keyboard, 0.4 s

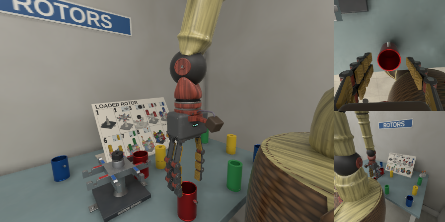R 47 245 352, 0 100 0, 81 0 58, 70. Base. Camera 349, 0 18 98, 100 2 0

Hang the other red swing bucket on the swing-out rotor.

> f14 s1 x24
